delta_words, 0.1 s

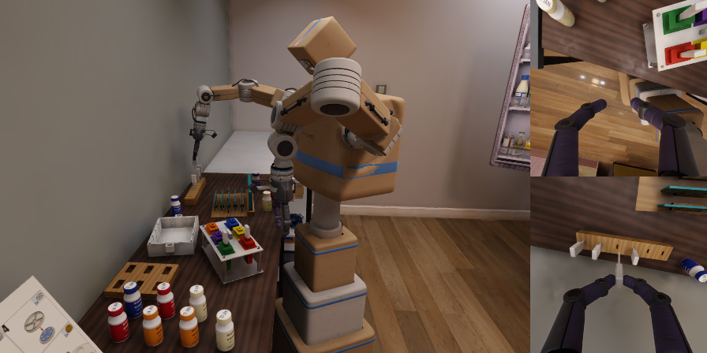R -346 493 1612, -22 98 -2, 9 0 -100, 6, tips 0 -11 145, 0 12 146. L 40 462 840, 0 100 0, -24 0 97, 34, tips 0 26 146, 0 -25 146. Base. Camera 683, 0 35 94, 100 1 0

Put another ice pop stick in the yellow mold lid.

R right 11 up 46 near 27 ccw 9 tipright 1 close 6t500512495i500481491 L right 0 tipaway 0 open 1t500500500i500501499 B500500500
